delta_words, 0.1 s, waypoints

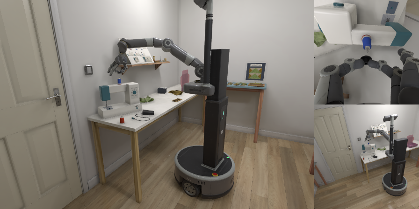R -377 136 1696, -29 91 30, -82 -7 -57, 8, tips 0 -18 158, 30 95 176, 0 14 160, -30 94 176. Base. Camera 533, -1 27 96, 100 3 0

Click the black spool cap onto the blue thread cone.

R left 7 up 2 near 4 tipaway 0 close 8t500504498i500499501m500494497r500500500 B500500500
